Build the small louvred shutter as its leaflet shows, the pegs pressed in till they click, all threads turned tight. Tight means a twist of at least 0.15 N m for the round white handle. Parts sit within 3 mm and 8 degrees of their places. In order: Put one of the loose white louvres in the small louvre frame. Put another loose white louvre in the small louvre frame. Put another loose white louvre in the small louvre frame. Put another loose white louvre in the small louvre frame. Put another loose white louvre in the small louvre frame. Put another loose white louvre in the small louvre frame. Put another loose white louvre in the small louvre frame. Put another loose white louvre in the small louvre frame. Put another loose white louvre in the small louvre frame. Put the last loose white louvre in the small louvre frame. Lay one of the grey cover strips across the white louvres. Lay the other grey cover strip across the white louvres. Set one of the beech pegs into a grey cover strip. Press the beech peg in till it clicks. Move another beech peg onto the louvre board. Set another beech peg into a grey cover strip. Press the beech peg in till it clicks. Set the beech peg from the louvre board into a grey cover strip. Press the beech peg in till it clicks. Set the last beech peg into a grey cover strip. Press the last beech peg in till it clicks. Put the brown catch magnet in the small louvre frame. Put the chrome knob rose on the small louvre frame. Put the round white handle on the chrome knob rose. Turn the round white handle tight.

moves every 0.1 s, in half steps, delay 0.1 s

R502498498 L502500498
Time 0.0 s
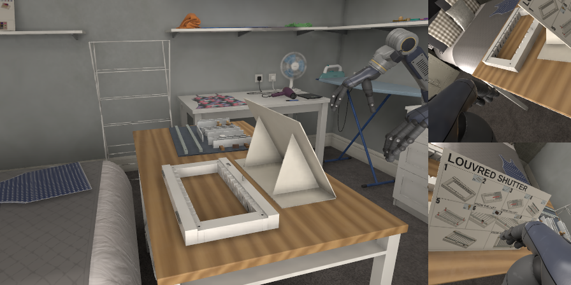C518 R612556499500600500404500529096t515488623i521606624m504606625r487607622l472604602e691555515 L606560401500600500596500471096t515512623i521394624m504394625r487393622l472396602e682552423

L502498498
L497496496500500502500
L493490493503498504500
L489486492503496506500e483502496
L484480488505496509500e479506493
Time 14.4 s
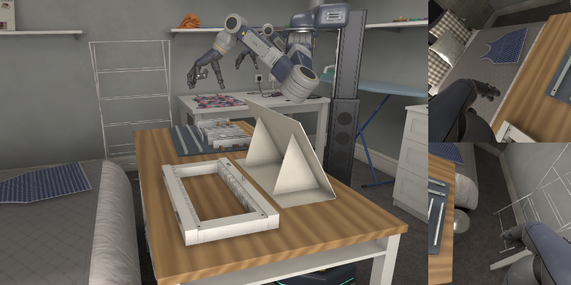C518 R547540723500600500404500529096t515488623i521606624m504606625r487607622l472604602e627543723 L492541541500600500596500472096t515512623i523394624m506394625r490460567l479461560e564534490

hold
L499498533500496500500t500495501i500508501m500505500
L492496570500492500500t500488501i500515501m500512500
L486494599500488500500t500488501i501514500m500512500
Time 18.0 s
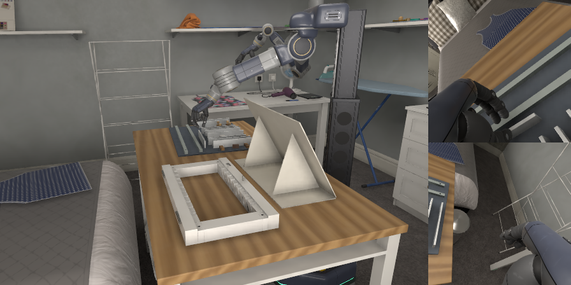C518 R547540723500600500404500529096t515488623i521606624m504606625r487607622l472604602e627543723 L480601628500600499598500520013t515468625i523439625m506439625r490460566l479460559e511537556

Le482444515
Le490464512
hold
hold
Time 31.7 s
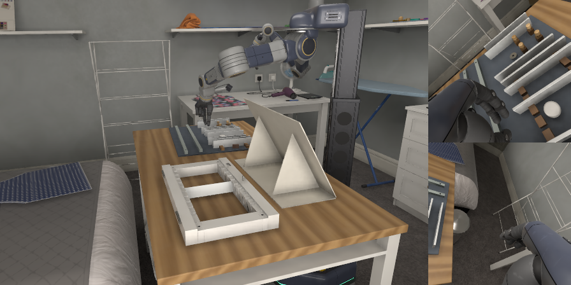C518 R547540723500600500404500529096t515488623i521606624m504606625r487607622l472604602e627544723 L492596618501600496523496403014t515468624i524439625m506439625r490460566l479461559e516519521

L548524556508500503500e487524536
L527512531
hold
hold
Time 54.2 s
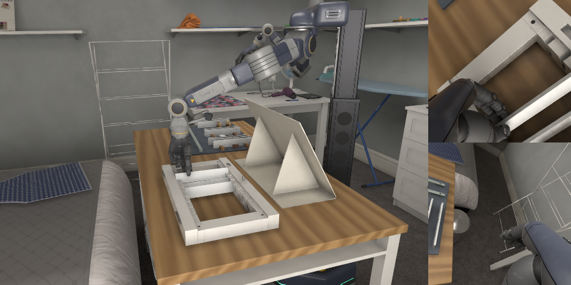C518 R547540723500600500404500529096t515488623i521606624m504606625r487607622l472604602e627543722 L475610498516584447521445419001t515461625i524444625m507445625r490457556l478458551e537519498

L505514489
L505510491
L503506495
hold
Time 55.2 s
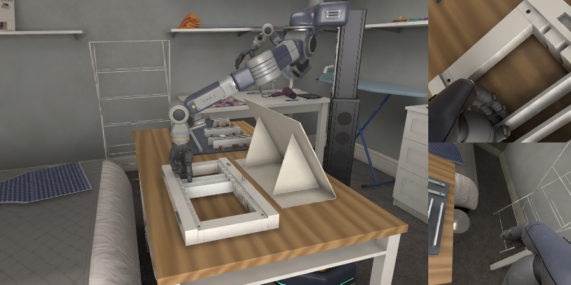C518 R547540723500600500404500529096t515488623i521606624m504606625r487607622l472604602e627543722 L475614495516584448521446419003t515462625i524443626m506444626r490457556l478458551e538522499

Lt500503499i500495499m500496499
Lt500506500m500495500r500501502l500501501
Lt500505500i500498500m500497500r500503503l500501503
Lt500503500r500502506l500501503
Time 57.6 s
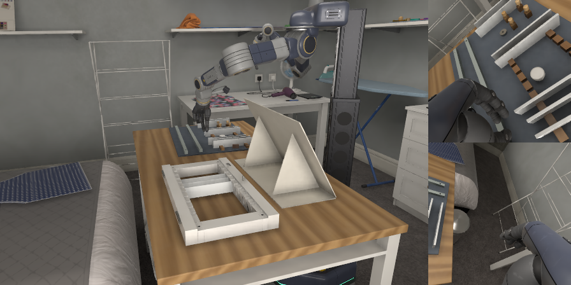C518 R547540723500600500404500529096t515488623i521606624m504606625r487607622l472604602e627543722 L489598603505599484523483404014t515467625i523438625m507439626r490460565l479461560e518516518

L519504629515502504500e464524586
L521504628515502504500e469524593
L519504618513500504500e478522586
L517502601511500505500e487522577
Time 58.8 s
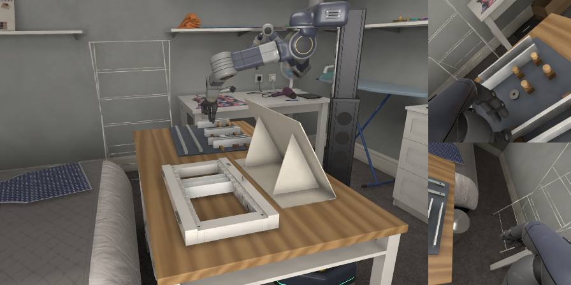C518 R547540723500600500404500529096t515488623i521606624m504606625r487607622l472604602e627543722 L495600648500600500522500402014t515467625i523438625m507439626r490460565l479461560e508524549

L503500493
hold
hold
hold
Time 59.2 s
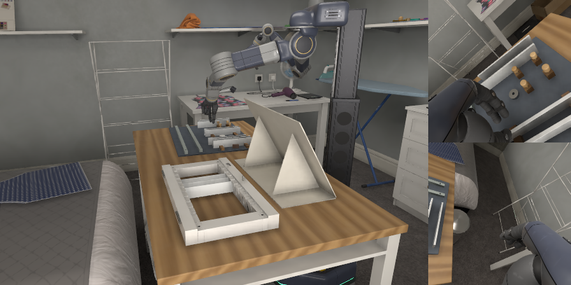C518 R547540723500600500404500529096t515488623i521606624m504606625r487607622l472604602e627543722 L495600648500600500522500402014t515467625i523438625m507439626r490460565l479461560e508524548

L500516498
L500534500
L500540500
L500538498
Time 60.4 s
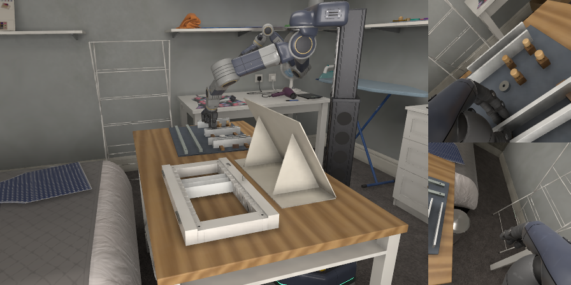C518 R547541723500600500404500529096t515488623i521606624m504606625r487607622l472604602e627543722 L495612648500600500522500402009t515465625i523440626m507441626r490460565l479461560e510530551

L501498496t500495500i500506500m500506500
Lt500500499i500506500m500501500
Lt500496499i500502500m500503499
Lt501491498i499502499m499504498l500500499
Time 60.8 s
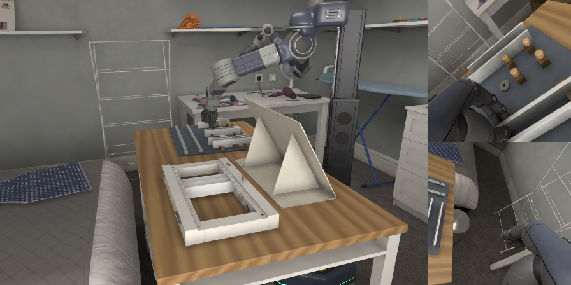C518 R547540723500600500404500529096t515488623i521606624m504606625r487607622l472604602e627543722 L495612648500600500522500402003t515464625i524445626m507445627r490460565l479461560e510530550

Lt501486496i499503498m499506497r500500497l500500497
Lt501485495i499505497m499507497l501500497
L502494498i499506497r500500497
L502466498m500507496r500500497l501499498
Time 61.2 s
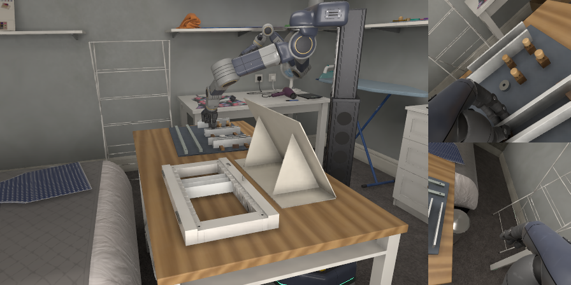C518 R547541723500600500404500529096t515488623i521606624m504606625r487607622l472604602e627543722 L495612648500600500522500402001t515461625i524445625m506445626r490460563l479461557e510530550

L501436494l500500498
L498416474498500498500r500500497l500500498e490448473
L495414450493498497500r500500497l500500498e494440456
L488446415489498495500e507456434
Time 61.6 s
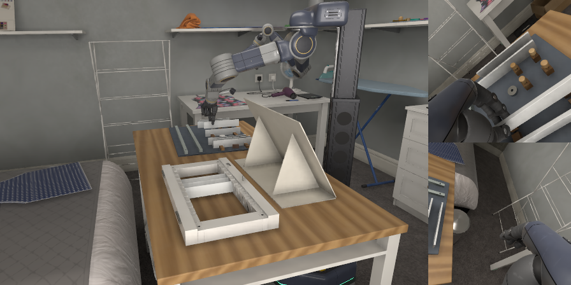C518 R547541723500600500404500529096t515488623i521606624m504606625r487607622l472604602e627543722 L495600645500600499522499402001t515461625i524445625m507445626r491460560l479460555e508523546

L481482385487498494500r500499498l500499498e519474420
L477498372485498494500e527486419
L479502372483500494500e531486423
L480502374483500494500r499499499l500499499e533488433
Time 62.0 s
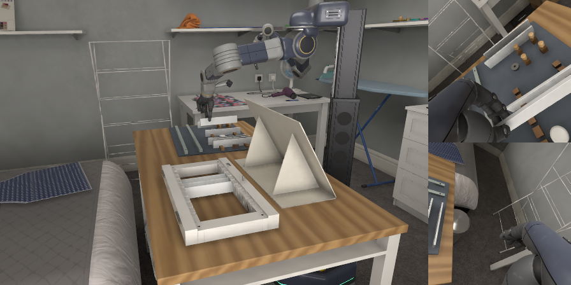C518 R547540723500600500404500529096t515488623i521606624m504606625r487607622l472604602e627543722 L490593622503599490524490403001t515461625i524445625m507445626r491459557l479459552e512516530

L480500374485498494500e535486436
L480500374485498494500e536484442
L480500374483498494500r500498499l500500499e535486450
L478500374483498494500e534488457
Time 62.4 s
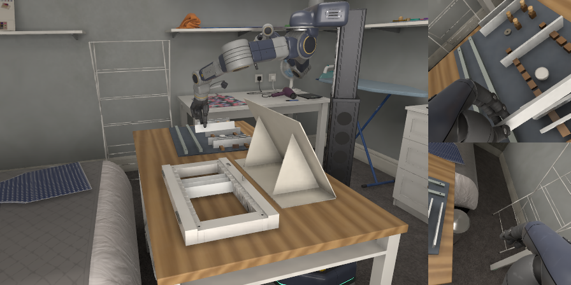C518 R547540723500600500404500529096t515488623i521606624m504606625r487607622l472604602e627543722 L486593594507597479524478406001t515461625i524445625m507445626r490458557l478458552e520513514

L478502374485498494500e531488463
L480502374485498494500e533488465
L480500374483498494500e527490474
L480500376483500494500e523490478
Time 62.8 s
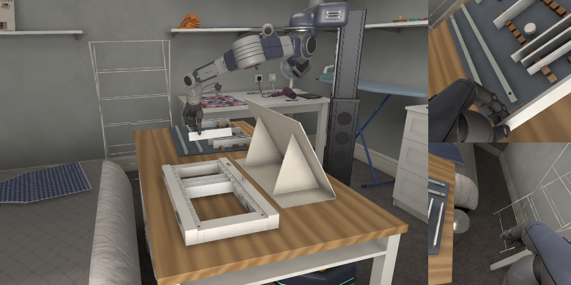C518 R547540723500600500404500529096t515488623i521606624m504606625r487607622l472604602e627543723 L480593566512594468524466409001t515461625i524445625m507445626r490457556l478458551e528510505

L480500376485500494500e520494483
L478500376485498494500e514498488
L478504376483498496500e509498493
L481516382483498496500e500504500
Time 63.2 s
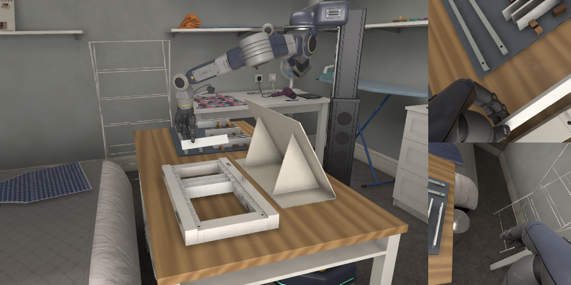C518 R547540723500600500404500529096t515488623i521606624m504606625r487607622l472604602e627543722 L475593537516589457523454414001t515461625i524445625m507445626r490457556l478458551e533509500

L482526391483498496500e491512507
L489538421487500496500
L493540452492500497500
L497524480
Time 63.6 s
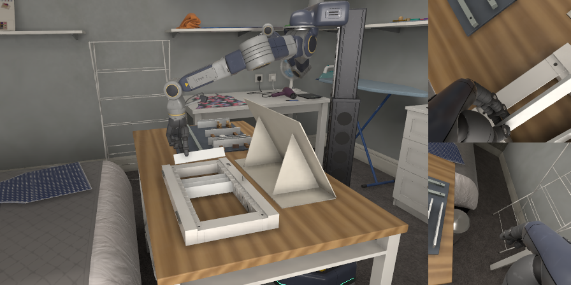C518 R547540723500600500404500529096t515488623i521606624m504606625r487607622l472604602e627543722 L471600513520583447522444420001t515461625i524445625m507445626r490457556l478458551e532513502

L501506496
hold
hold
hold
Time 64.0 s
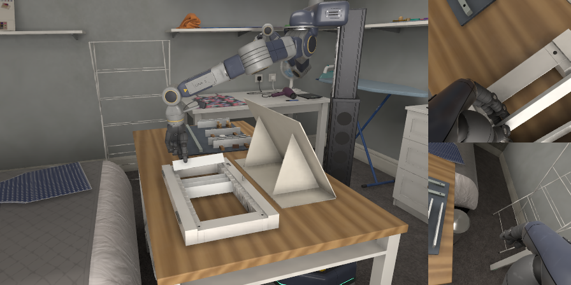C518 R547540723500600500404500529096t515488623i521606624m504606625r487607622l472604602e627543722 L471602511520582446522443421001t515461625i524445625m507445626r490457556l478458551e532514502

hold
L500498502
hold
L502498502
hold
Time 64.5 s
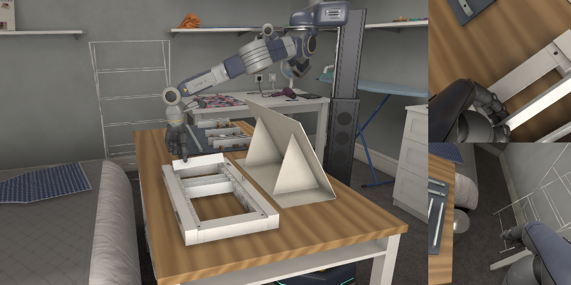C518 R547540723500600500404500529096t515488623i521606624m504606625r487607622l472604602e627543722 L471602511520582446523443421001t515461625i524445625m507445626r490457556l478458551e532514502

hold
L504502497498502498500
L503506495t502487496m499507497
L503508493
L503508493
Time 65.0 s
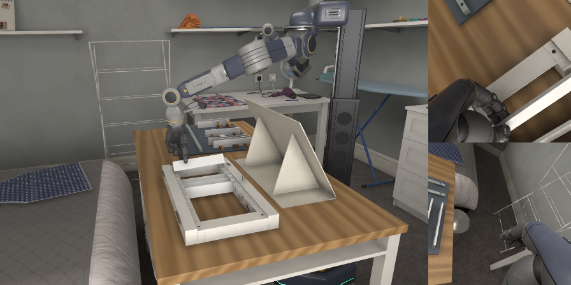C518 R547540723500600500404500529096t515488623i521606624m504606625r487607622l472604602e627543722 L471603511520581445521442421001t515461625i524445625m507445626r490457556l478458551e531514502

L501508494
L501506494
L501504496500502502500
L503506495498504502500
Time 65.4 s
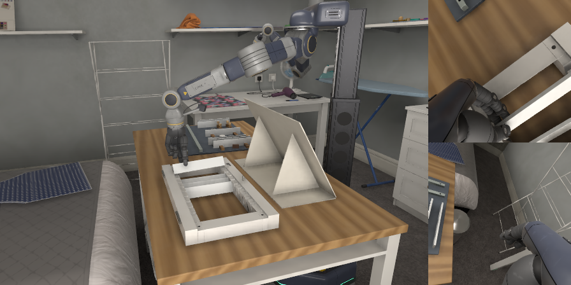C518 R547540723500600500404500529096t515488623i521606624m504606625r487607622l472604602e627543722 L471605509520581445521442421001t515461625i524445625m507445626r490457556l478458551e531516502

L504506497498504502500
L504506497
L504504497501500504500
L504504497
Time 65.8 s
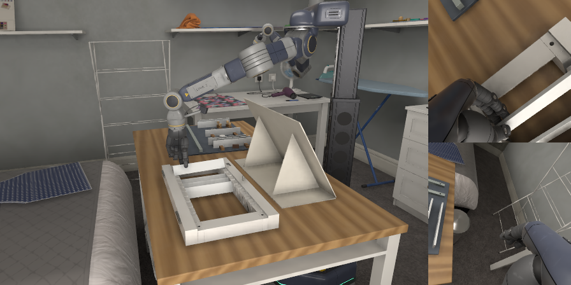C518 R547540723500600500404500529096t515488623i521606624m504606625r487607622l472604602e627543722 L471607509517581444521442421001t516461625i524444625m507445626r490457556l478458551e532516502

L505508493
L507514491
L505510493498500502500
hold
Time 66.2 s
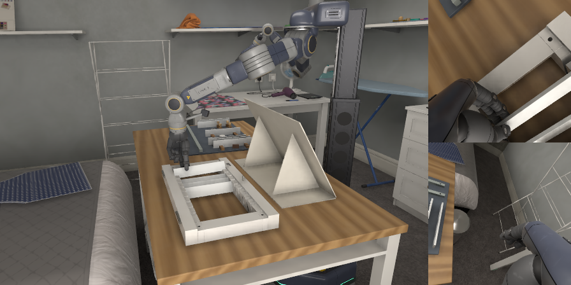C518 R547540723500600500404500529096t515488623i521606624m504606625r487607622l472604602e627543722 L472609507516581444522442422001t515461625i524445625m507445626r490457556l478458551e534518501

L502498500500500500500
hold
hold
Re495502509 L503504495500500502500
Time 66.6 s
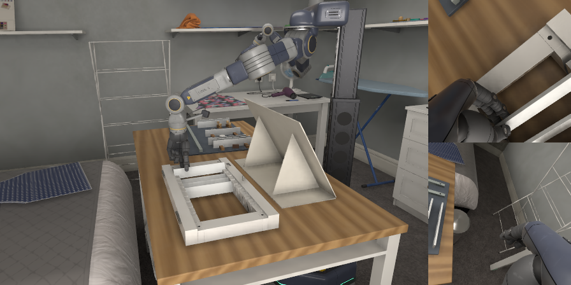C518 R547540723500600500404500529096t515488623i521606624m504606625r487607622l472604602e627543722 L472609507516581444522442422001t515461625i524445625m507445626r490457556l478458551e534518501

L505510491500502502500
L505514489
L504516487
L506516489
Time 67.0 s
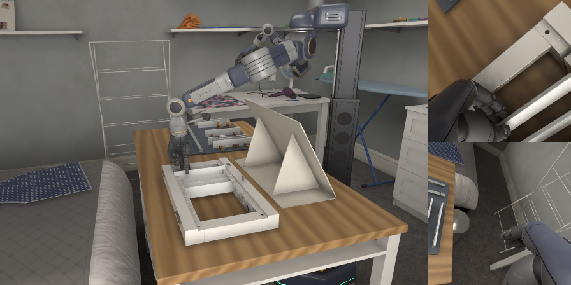C518 R547540723500600500404500529096t515488623i521606624m504606625r487607622l472604602e627543723 L472611505515582444521442421001t516461625i524445625m507445626r490457556l478458551e535520500

L506518487500500500500
hold
hold
hold
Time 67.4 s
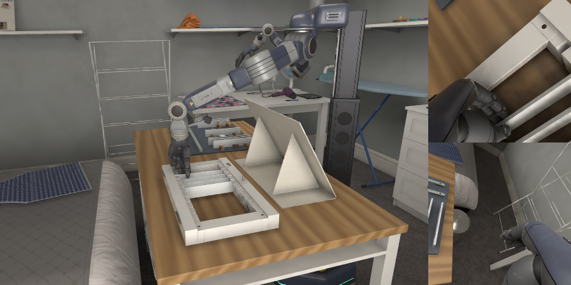C518 R547540723500600500404500529096t515488623i521606624m504606625r487607622l472604602e627544723 L473614504514582445522443421001t515461625i524445625m507445626r490457556l478458551e535522500

hold
Lt500490497i499505499m499505498
Lt500497499i500502499m500502499
Lt500501500i500499500m500499500
Lt500502500i500498500m500498500
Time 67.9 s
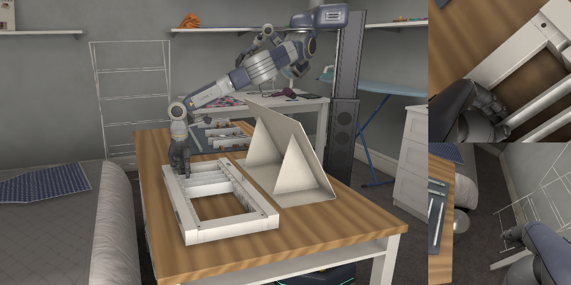C518 R547540723500600500404500529096t515488623i521606624m504606625r487607622l472604602e627543723 L473614504515582445522443421002t515462625i524444626m507445626r490457556l478458551e535522500

Lt500503500i500497500m500497500
Lt500504500i500496500m500495500
Lt500505500i500495500m500493499r500502504l500501504
Li499498500m499493499r500501503l500501503
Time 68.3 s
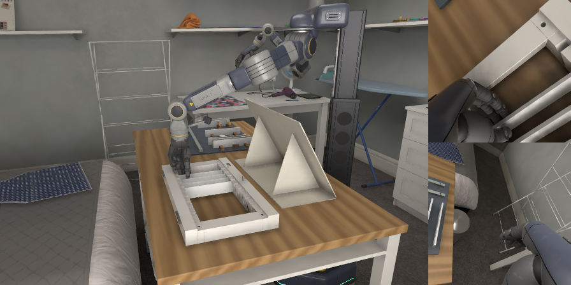C518 R547540723500600500404500529096t515488623i521606624m504606625r487607622l472604602e627543723 L473614503515582445522443421009t515466625i524440626m507442626r490457556l478458551e536522500

Lm499493499r500502506l501502506
Lr500501504l501501503
L497498510t500500499r500500504l500500503
L493480523r500500502l500500502
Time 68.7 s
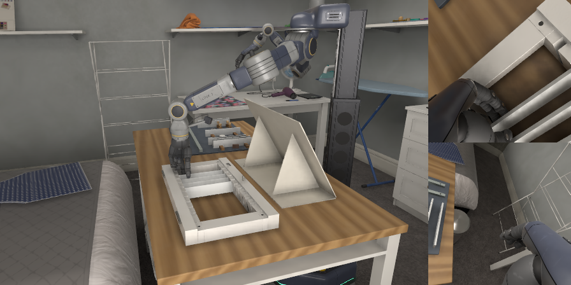C518 R547540722500600500404500529096t515488623i521606624m504606625r487607622l472604602e627543723 L473614502514582445522443421014t515468625i524438626m506439624r490459562l479461556e536522500

L489452538500500500500r500500502
L491416548507500503500r500500502e497448492
L499400549510500503500m500500501r500500502l501500501
L504432572517500504500m500503500r500501501
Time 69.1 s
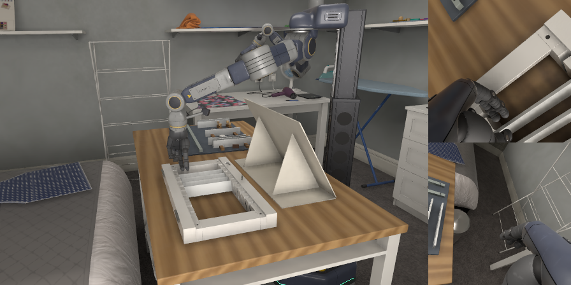C518 R546540723500600500404500529096t515488623i521606624m504606625r487607622l472604602e627543723 L471601511513584447522446419016t515468624i523438626m506435625r490459565l478461558e536513498

L505474602519500505500m500503500r500501501e494498503
L503498619519502503500e484506512
L501504621519502503500m500501500e478512517
L506504622519500503500e482520517
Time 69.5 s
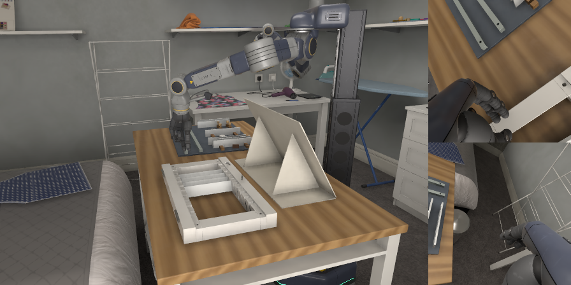C518 R547540723500600500404500529096t515488623i521606624m504606625r487607622l472604602e627544723 L472596530510590458522457413015t515468624i523439626m506438625r490460566l479461559e535512499

L511504622519500505500e479518519
L515504621519502505500e479520521
L521506618519502505500e481524521
L531506617519500505500e484522518
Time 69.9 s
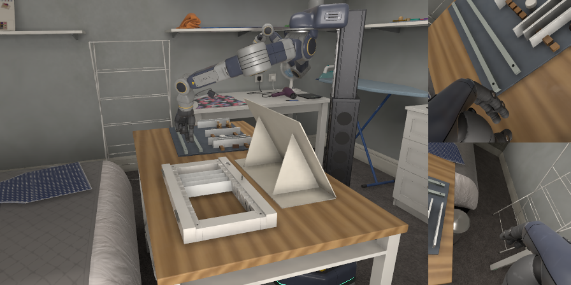C518 R547540723500600500404500529096t515488623i521606624m504606625r487607622l472604602e627543723 L474597562507596472523472407014t515468624i523439626m506438625r490460566l479461559e530517504

L541506613519500505500e484518518
L552506608519502505500e488518516
L565506602519502505500e492520513
L574504594519500505500e495520511
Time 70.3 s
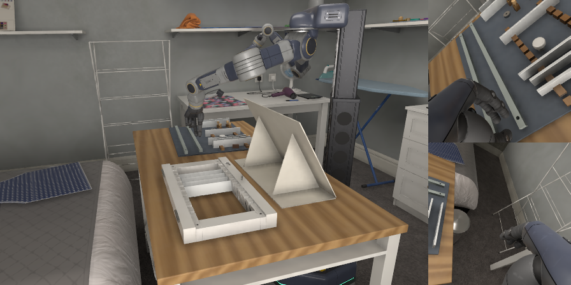C518 R547540723500600500404500529096t515488623i521606624m504606625r487607622l472604602e627543723 L482599584504599484523484404014t515468624i523439626m506438625r490460566l479461559e527520507

L575504588519500503500e492516513
L565504573515502504500e492518513
L550504553510502503500e494520513
L528502528506500501500e497512507
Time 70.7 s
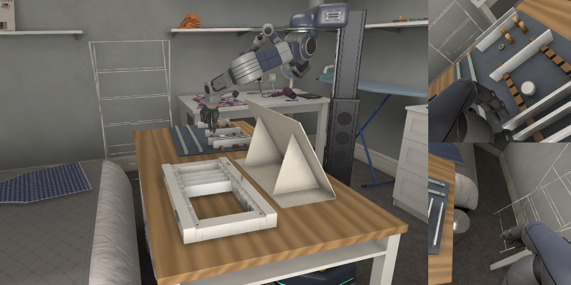C518 R547540723500600500404500529096t515488623i521606624m504606625r487607622l472604602e627543723 L498600604500600497523497403014t515468624i523439626m506438625r490460566l479461559e525524510

Le498502502
hold
hold
hold
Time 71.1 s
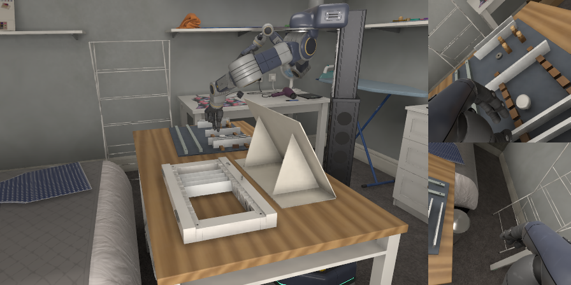C518 R547540723500600500404500529096t515488623i521606624m504606625r487607622l472604602e627543723 L501600608500600500522500403014t515468624i523439626m506438625r490460566l479461559e525525511

hold
hold
L501500496
hold
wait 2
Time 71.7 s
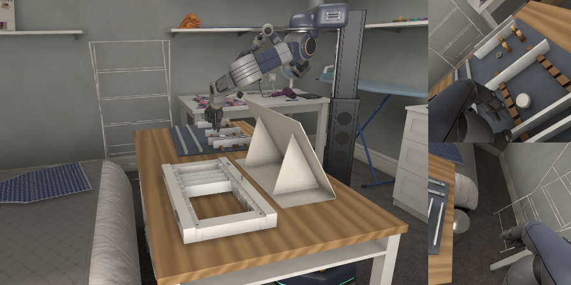C518 R547540723500600500404500529096t515488623i521606624m504606625r487607622l472604602e627543723 L501601607500600500523500403014t515468624i523439626m506438625r490460566l479461559e525525511

L502526502
L502552502
L502552500502502500500
L500538500
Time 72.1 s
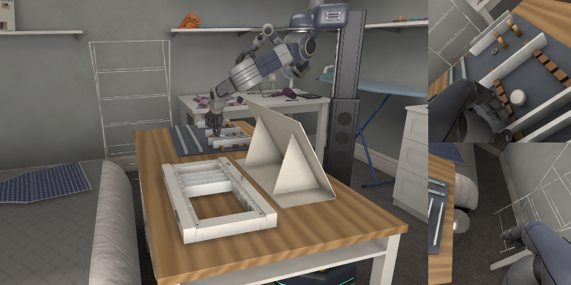C518 R547540723500600500404500529096t515488623i521606624m504606625r487607622l472604602e627543723 L501608608500600500522500403014t515468624i523439626m506438625r490460566l479461559e526529512

L502520498
hold
hold
hold
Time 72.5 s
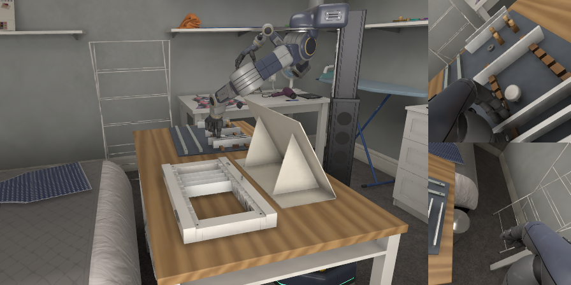C518 R547540723500600500404500529096t515488623i521606624m504606625r487607622l472604602e627543723 L501612608500600500522500402014t515468624i523439626m506438625r490460566l479461559e526532513

L502500498500498500500t500497500i500505500m500504500
Lt500496500i500506500
L502498498t500496500i500506499m500505500
L501498496t500496500i500506499m500505500
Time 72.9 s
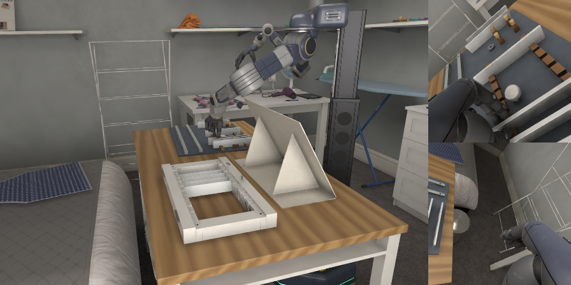C518 R547540723500600500404500529096t515488623i521606624m504606625r487607622l472604602e627543723 L501612608500600500523500403007t515465624i524443626m506442625r490460566l479461559e527532512

Lt500496500i500505500m500505500
Lt500501500i500499500m500505500
Lt500497499i499502499m500501499
Lt500492497i499504498m500502498r500500498l500500499
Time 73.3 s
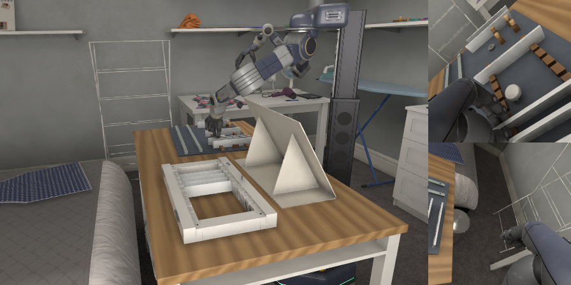C518 R547540723500600500404500529096t515488623i521606624m504606625r487607622l472604602e627543723 L501612607500600500523500403004t515465625i524446626m506446626r490460566l479461559e527532512

Lt501487496i499505498m500503497r500500497l500500497
L502494500i499505498m500504498r500500497
L504468499i499506498r500500497l501500497e493478497
L501438496t501490497m500505498r500500497e493460491
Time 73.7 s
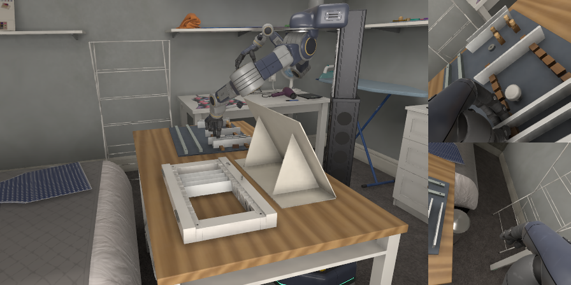C518 R547540723500600500404500529096t515488623i521606624m504606625r487607622l472604602e627543723 L501611607501600500523500403001t515463624i524446625m506446625r490460563l479461556e527532512

L493418479496500501500r500500497l500499498e499446480
L486414458492500497500r500500497l500500498e506438473
L473446425485498494500e516448469
L463482398481498493500r500499497l500499498e524468470
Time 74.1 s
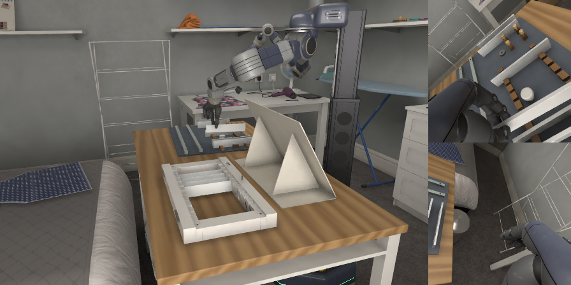C518 R547540723500600500404500529096t515488623i521606624m504606625r487607622l472604602e627543723 L498594600501600496523495403001t515463624i524446625m507446625r490460559l479460554e527521508

L457498387479498493500e526478472
L455502385478498491500e518478481
L455502383478498491500r499499499l500499499e514480486
L457500385477498493500e509478491
